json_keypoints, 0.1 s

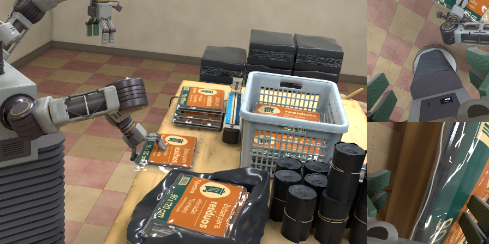R 570 -245 771, 51 -47 -72, 52 -49 69, 112. L 428 -35 1224, 0 0 -100, 0 -100 0, 112. Camera -542 -1803 1713, 58 72 -38, 80 -60 8
{"right": {"points": [508.7, -189.2, 857.6, 535.5, -212.6, 725.3, 604.7, -278.0, 816.8]}, "left": {"points": [428.0, -34.8, 1344.0, 427.8, -100.5, 1223.8, 427.8, 31.5, 1224.1]}}

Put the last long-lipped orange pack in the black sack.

{"right": {"points": [507.8, -188.3, 857.4, 532.6, -210.3, 724.6, 603.1, -276.6, 814.1]}, "left": {"points": [427.9, -34.7, 1344.0, 427.9, -100.6, 1223.9, 427.8, 31.4, 1224.0]}}
